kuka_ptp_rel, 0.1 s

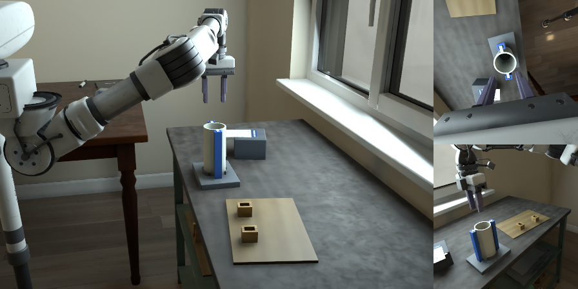R joints 11 119 -88 81 -61 96 162, 693 306 254, 0 0 -100, -100 -1 0, 42. Torso joints 530. Base. Camera 447 -991 609, 18 92 -36, 98 -19 0

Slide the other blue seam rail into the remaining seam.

END
